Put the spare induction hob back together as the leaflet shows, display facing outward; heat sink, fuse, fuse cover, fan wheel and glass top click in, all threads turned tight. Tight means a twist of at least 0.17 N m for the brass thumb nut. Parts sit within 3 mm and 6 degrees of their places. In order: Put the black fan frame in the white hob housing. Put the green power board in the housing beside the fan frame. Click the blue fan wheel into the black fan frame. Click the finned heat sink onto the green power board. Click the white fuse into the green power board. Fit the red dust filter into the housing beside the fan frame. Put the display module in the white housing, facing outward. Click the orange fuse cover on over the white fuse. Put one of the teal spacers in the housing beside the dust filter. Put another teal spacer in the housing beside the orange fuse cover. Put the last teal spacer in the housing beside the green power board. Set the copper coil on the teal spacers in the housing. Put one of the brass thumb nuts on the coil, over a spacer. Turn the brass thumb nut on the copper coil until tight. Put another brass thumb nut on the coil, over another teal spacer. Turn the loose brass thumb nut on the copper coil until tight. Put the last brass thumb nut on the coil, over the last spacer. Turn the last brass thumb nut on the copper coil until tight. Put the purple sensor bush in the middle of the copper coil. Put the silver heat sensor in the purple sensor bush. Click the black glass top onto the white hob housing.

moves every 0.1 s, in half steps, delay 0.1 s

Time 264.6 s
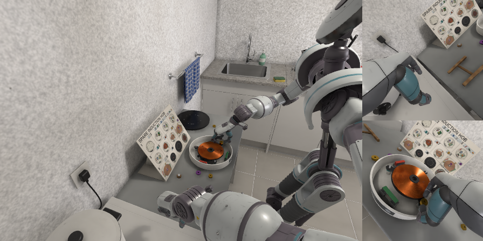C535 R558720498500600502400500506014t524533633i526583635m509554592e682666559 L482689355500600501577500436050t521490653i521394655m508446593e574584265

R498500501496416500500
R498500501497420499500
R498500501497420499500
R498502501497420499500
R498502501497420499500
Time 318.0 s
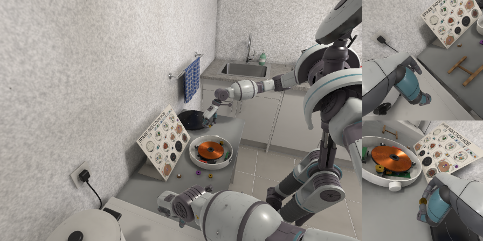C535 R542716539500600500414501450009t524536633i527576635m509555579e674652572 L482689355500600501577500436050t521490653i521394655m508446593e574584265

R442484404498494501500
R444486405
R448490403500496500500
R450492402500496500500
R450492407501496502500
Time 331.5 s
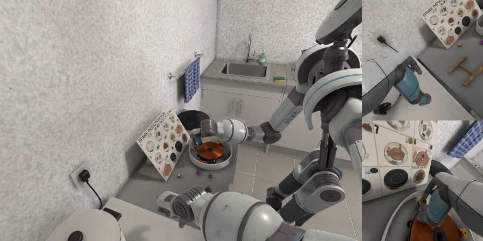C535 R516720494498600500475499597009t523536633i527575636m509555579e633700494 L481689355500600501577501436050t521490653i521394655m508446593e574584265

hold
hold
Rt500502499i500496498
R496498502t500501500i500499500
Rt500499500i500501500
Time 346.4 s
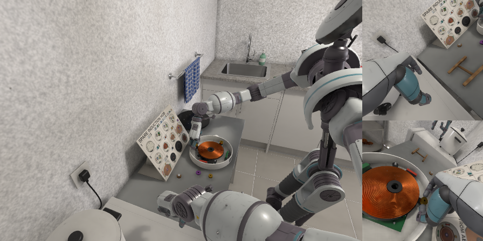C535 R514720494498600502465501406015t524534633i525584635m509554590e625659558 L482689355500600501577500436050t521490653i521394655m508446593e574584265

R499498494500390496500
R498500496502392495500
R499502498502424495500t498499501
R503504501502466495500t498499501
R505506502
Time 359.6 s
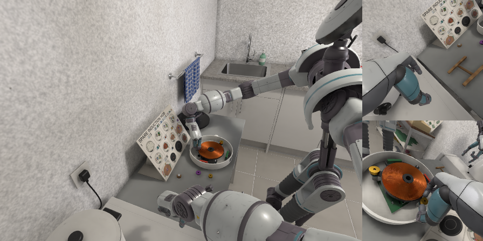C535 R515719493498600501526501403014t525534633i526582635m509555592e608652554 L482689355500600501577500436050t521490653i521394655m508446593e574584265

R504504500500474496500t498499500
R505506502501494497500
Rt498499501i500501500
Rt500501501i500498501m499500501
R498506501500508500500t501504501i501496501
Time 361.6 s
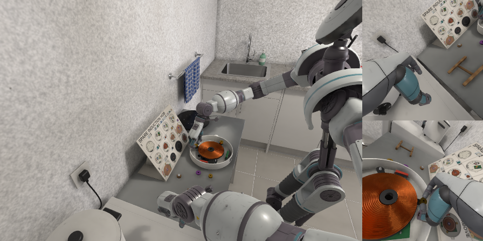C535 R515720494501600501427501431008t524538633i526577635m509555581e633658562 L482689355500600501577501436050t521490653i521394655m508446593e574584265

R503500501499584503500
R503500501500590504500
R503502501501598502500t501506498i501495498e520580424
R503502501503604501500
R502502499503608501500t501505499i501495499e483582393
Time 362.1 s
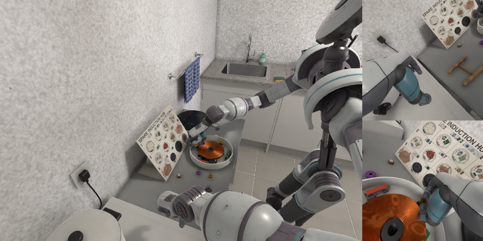C535 R515719494500600499400500502008t524538633i526577635m509556579e642673551 L482689355500600501577501436050t521490653i521394655m508446593e574584265

R502502499503608501500t500503499i500497499m500500501
R502502499504608500500m500500503
R501502497504608500500e440554371
R501502497504608498500t501505499i500498500m500499503
R501502497504582498500
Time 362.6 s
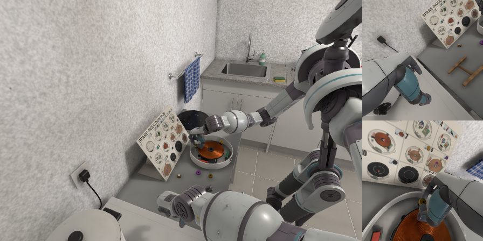C535 R516719494499600499443500582009t523536633i527576634m509555582e635691522 L482689355500600501577501436050t521490653i521394655m508446593e574584265

R499502498504540498500
hold
R499502503504502498500
hold
Rt502504499m500500501
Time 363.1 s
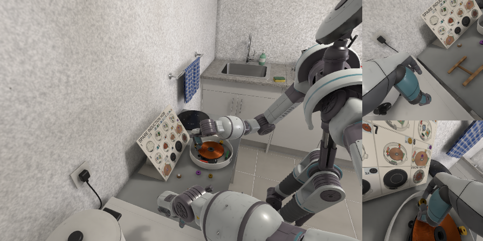C535 R517719494499600500476500597008t523537633i526576635m509554583e628694509 L482689355500600501577501436050t521490653i521394655m508446593e574584265

Rt501502499i500499499
Rt499500500i500501500m500500499
R498500501t500499500m500500499
R498500501i500501500
Rt501499500i500501500
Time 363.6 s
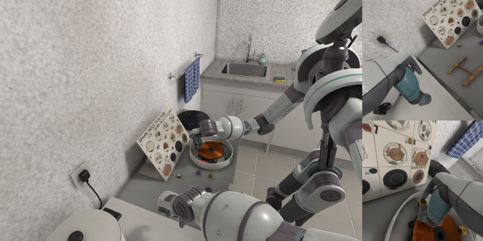C535 R516719494499600501476499597009t523536633i526577635m509554583e627694509 L482689355500600501577501436050t521490653i521394655m508446593e574584265

Rt501498500i500502500
R500502500500502500500t501495500i500504500
R500502500500506500500i499503500
R500502500500480500500t500498500i499503500m500500502e511494528
R498500501499436498500t500502500m500500505
R500500504501404497500m500500507e559466621
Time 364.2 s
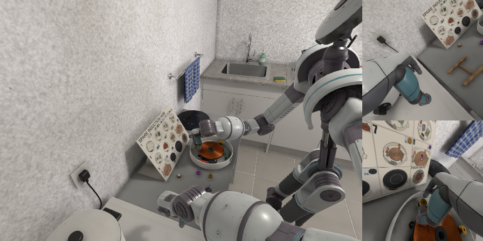C535 R516720494499600501473499596016t523531633i526581635m509554583e628694510 L482689355500600501577500436050t521490653i521394655m508446593e574584265

R500500504500392500500t501502500i500501500m500500506
R499502503498390501500m500500504
R497502499497390499500e548428626
R497502499496390497500
R497502499495390498500
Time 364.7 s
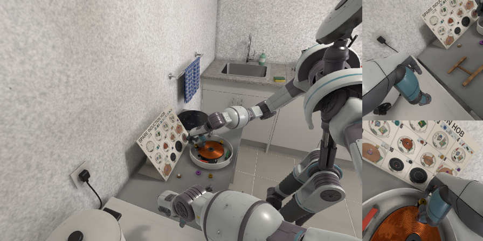C535 R516719494500600503408499538014t524533633i526581634m509554592e640682540 L482689355500600501577501436050t521490653i521394655m508446593e574584265

R498504501495396498500i500502501
R499504503495406498500
R498502501495414498500
R497502499495416498500
R497502499496418497500
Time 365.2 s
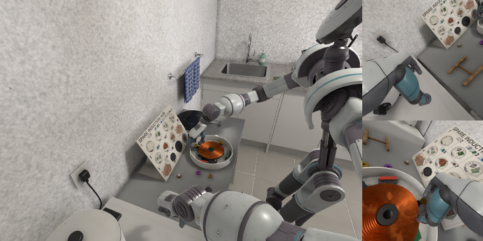C535 R515719494499600503412500453015t524534633i526583635m509554592e637661561 L482689355500600501577500436050t521490653i521394655m508446593e574584265

R496500500498418496500
R497500499498416496500i500499500
R499500498498414496500m500500501
R501500497498406496500
R500500496500396496500
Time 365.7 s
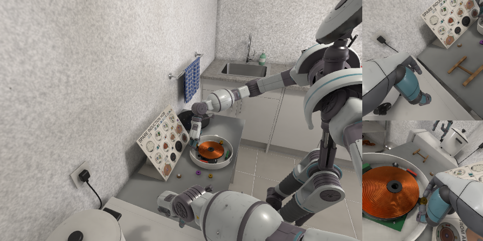C535 R515720493499600502467501406015t524533633i526583635m509554592e623653562 L482689355500600501577500436050t521490653i521394655m508446593e574584265

R500498496501392497500
R500500496501392497500t499500500
R499500498502424495500
R502502499502464495500
Rt498499501
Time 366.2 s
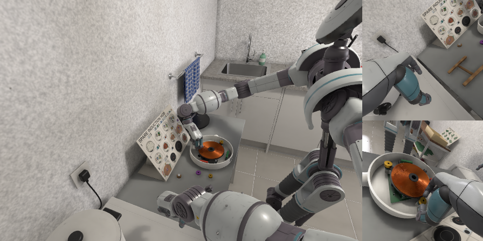C535 R514719492497600500546501411013t525535633i526582635m509554593e601649551 L482689355500600501577500436050t521490653i521394655m508446593e574584265

hold
Rt499500501i500499500
R500504500499506498500t500504500i501496500
R500504500499512498500i500495500
R500504500500510500500t500504500i500495500
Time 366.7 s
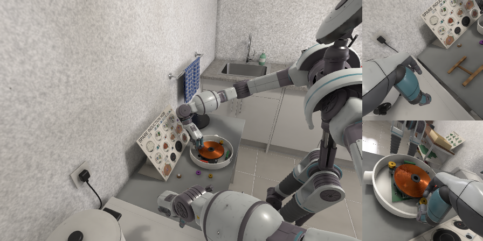C535 R515719492499600501551501414011t524536633i526580635m509554593e600649551 L482689355500600501577500436050t521490653i521394655m508446593e574584265

Rt500498500i499500500
Rt500500499i500498499m500500499
R501504502500502500500t501503498i501497498m500499496
R499504503500534500500t501505498i501496498
R497504504500574500500i501495499m500500496e565514540
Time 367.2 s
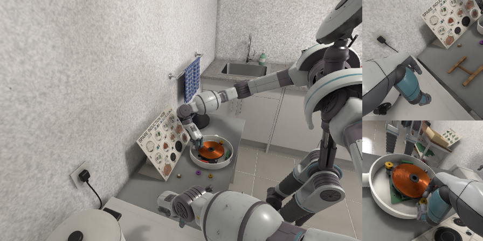C535 R515719492499600501547501412009t524537633i526578634m509554591e601649551 L482689355500600501577501436050t521490653i521394655m508446593e574584265

R500502504498600501500m500500496
R501500506497606504500m500500496
R500500504497600504500m500500496
R500500504497590504500m500500496
R502500504498584505500t501505499i501495498m500500496e574506525
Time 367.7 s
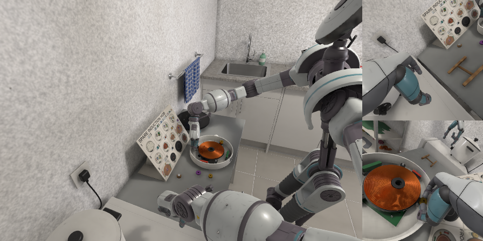C535 R515719493501600502470502404007t524538632i527577635m509554584e620653561 L482689355500600501577501436050t521490653i521394655m508446593e574584265

R501500502498582505500
R501498502498580505500m500501498
R503500501497580504500
R503500501499580503500m500502498
R502500499499582503500
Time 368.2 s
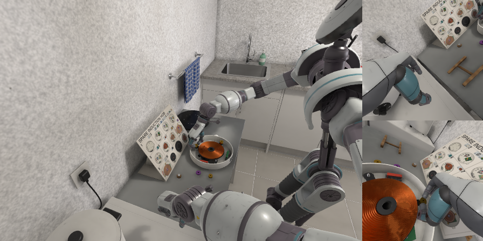C535 R515719494501600501414501449007t524538633i527577635m509555580e635658563 L482689355500600501577501436050t521490653i521394655m508446593e574584265

R502500499502590504500
R502502499503600501500t501503499i500498499m500500501
R502502499503606501500m500499503e492588402
R502502499503608501500
R501500497503608501500m500499503e459572384
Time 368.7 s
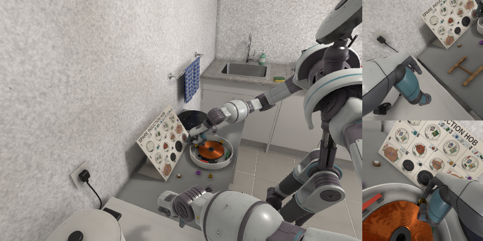C535 R516719494500600499402500518008t524537633i527576635m509556579e641677547 L482689355500600501577501436050t521490653i521394655m508446593e574584265

R501500497504608500500
R499500498504608500500
R501502497504600498500i500499500m500500501e434538378
R499502498505566497500m500500501
R497502499
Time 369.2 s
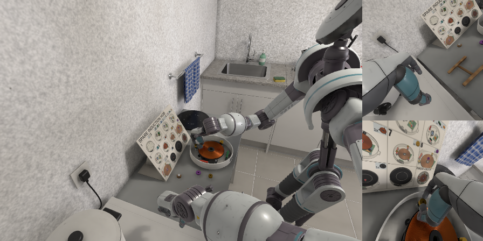C535 R517719494498600498465501594008t523537633i527576634m509554583e630692517 L482689355500600501577501436050t521490653i521394655m508446593e574584265

Rt502504499
hold
Rt502503500
Rt500501500i500499500
R498502501t499500500i500501500
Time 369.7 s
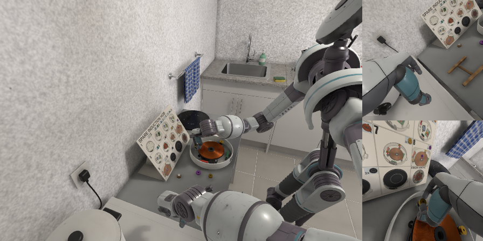C535 R517719494499600501476499597008t524537633i527576635m509554584e626693513 L482689355500600501577501436050t521490653i521394655m508446593e574584265

Rt500499500
Rt500499500i500502500
Rt501498500i500502500
R498500501500502500500t500496500i499503500
R500502500500506500500t500496500
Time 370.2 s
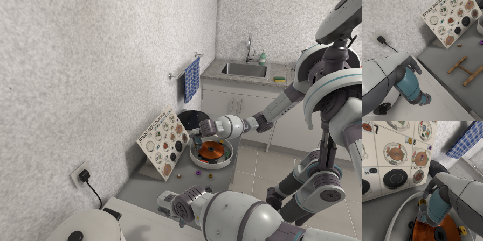C535 R517719494499600501476499597011t523535632i527578635m509554584e626692513 L482689355500600501577500436050t521490653i521394655m508446593e574584265

R500502500500500500500i499503500m500500501
R500502500499462498500t501501500m500500505
R499500503499420498500i500502500m500500507e548472597
R500500504500396500500t501502501m500500506
R500500504500390500500m500500504e559444631
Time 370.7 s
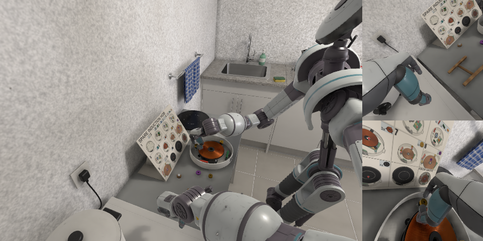C535 R516720494500600502445499584014t524533633i526582635m509554589e630690521 L481689355500600501577501436050t521490653i521394655m508446593e574584265

R500502500497390499500i500501501
R497502499496390500500
R496502497496390500500e526412612
R497502499496392500500
R496502502495400498500
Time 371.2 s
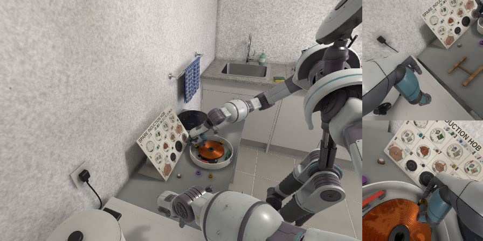C535 R515719494499600503400499502013t524534633i526582635m509554592e640673551 L482689355500600501577501436050t521490653i521394655m508446593e574584265

R497502504495410498500
R496502502496416497500
R498502501496420497500i500501501
R497502499496422497500
R497500499496420497500
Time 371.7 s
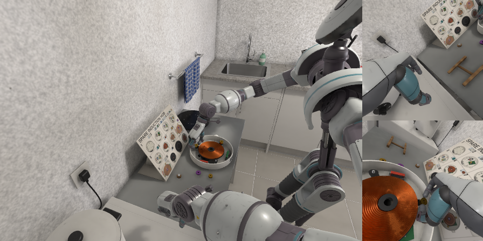C535 R515720494499600502427501431014t524534633i526583636m509554592e633654565 L482689355500600501577500436050t521490653i521394655m508446593e574584265

R497500499498416496500i500499499
R498500496498412496500
R498498496500404496500m500500501
R500498496501394497500
R500498496501390497500
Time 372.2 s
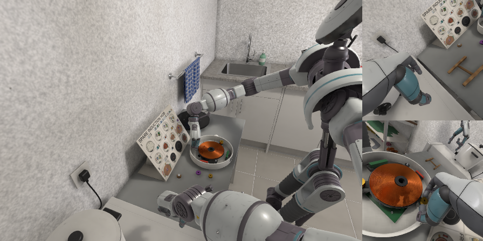C535 R515720493498600501488501401014t524534633i526582635m509554592e617650561 L482689355500600501577500436050t521490653i521394655m508446593e574584265

R500500496502400495500
R498500496502438495500
Rt499499500
R501504502501494497500t498499500
R501504502t498498500
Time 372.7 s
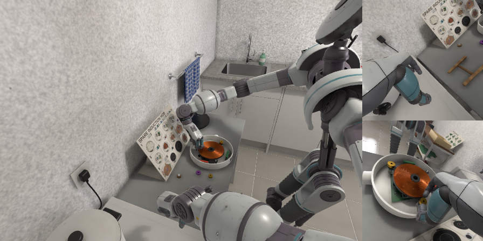C535 R515719492499600501552501414013t525535633i526582635m509554593e599647552 L482689355500600501577500436050t521490653i521394655m508446593e574584265

Ri500501501
R498504501500502500500t499501501i500499501
R498504501500508500500t500503501i500496501
R498504501500512500500
Rt500503500i500495500
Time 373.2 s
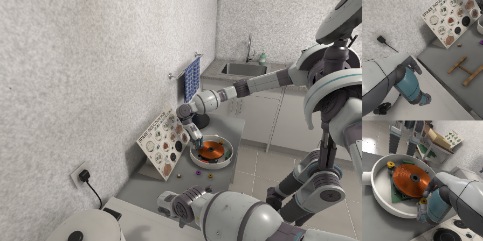C535 R515719492499600501549501413010t524536633i526579635m509554593e599647552 L482689355500600501577501436050t521490653i521394655m508446593e574584265

R501504502500504500500t500499500i500499500
Rt500500499i500498499m500500499
R498504501500510500500t501503498i501497498m500499496
R499504503500546500500t501504498i501496498
R497502504501582502500m500500496e576514544
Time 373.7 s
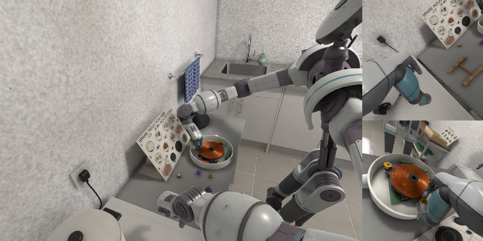C535 R515719492500600501542501409008t524537632i527577634m509554590e601648552 L482689355500600501577501436050t521490653i521394655m508446593e574584265

R501500506499602503500t500505499i500496499m500500496
R501500506497604504500m500500496
R500500504495600504500t501504499m500500496e593508543
R499500503495592504500i501495499m500500496e584512529
R501500502497586504500m500500496e581534508
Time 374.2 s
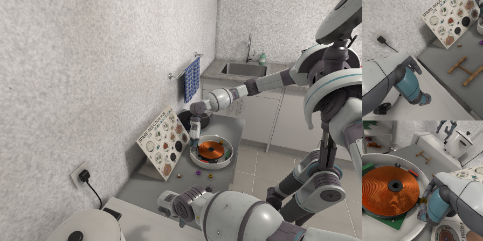C535 R515719493501600502458502409007t524538632i526577635m509554584e621651563 L482689355500600501577501436050t521490653i521394655m508446593e574584265

R501500502497582504500t501504499i501494499m500500496
R503500501500580504500m500501497
R503498501500582504500
R503500501500584504500t501505499i501495498m500502499
R503500501499588503500
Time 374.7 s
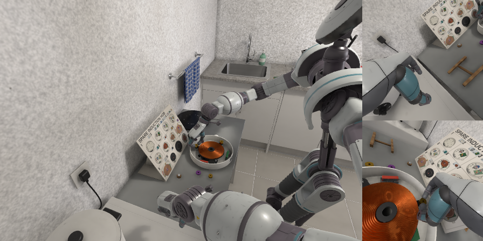C535 R515719494500600500408500460007t524538633i527576636m509555579e636660562 L482689355500600501577501436050t521490653i521394655m508446593e574584265

R503502501501598502500
R502502499503604501500t501503499i500497498m500500502
R502502499503608501500m500499503
R502502499503608501500
R501500497504608500500i500498499m500499503e454568378
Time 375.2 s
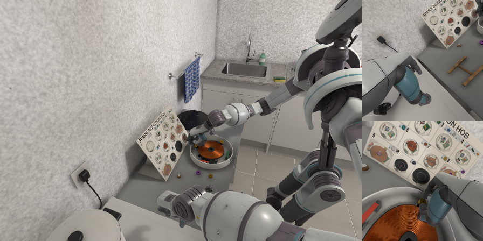C535 R516719494500600498411501545008t524537633i527576635m509555581e641680543 L482689355500600501577501436050t521490653i521394655m508446593e574584265

R501500497504608500500
R501502497504608500500e432542373
R500502496504586498500i500499500
R498502496505544497500
R497504499505514497500t502505498i500497499m500500499
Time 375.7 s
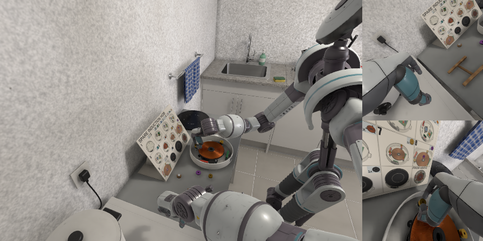C535 R517719494498600499474501597008t523537633i527576635m509555583e629693513 L482689355500600501577501436050t521490653i521394655m508446593e574584265

Rt503506498i501496499m500501498
hold
R498502501t501503499i500498499
Rt499500500i499500500m500499501
Rt500499500i500501500
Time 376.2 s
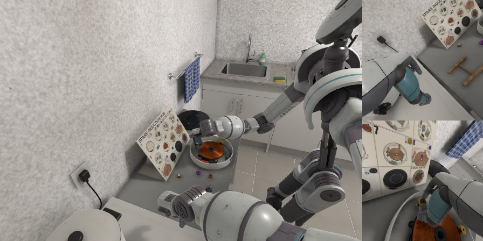C535 R517719494499600501476499597008t523537633i527576635m509555582e627693511 L482689355500600501577501436050t521490653i521394655m508446593e574584265

hold
R499500503t501498500i500502500m500500501
Rt500498500
R500500500500502500500t500496500i499503500
R500500500500506500500t500498500i499504500m500500503
R500500500500486500500m500500506
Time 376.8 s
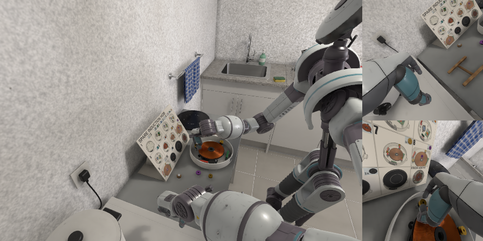C535 R517719494499600501476499597011t523535633i526578635m509555583e627693511 L482689355500600501577501436050t521490653i521394655m508446593e574584265

R498500501500444500500t501501500i500502500m500500507e535484570
R499502503499408498500m500500505
R500500504499396498500m500500503
R499500503498394501500m500500502e557442626
R500500500498394501500
